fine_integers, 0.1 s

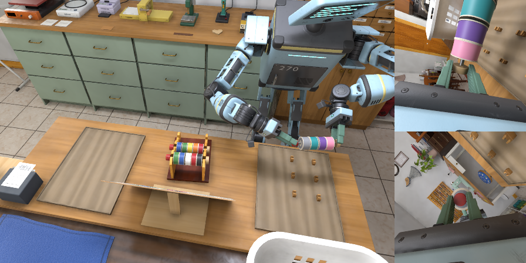R 627 -85 205, 28 91 -29, -56 -9 -82, 25. L 600 86 205, 92 -10 -38, -39 -11 -91, 30. Base. Camera 1321 -346 955, -68 -10 -73, -15 99 0
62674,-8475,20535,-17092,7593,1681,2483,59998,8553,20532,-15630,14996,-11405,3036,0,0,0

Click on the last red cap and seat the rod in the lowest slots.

62386,-7620,20541,-17086,7460,1827,28,59997,7264,20629,-15564,15131,-11613,11,7,-14,0
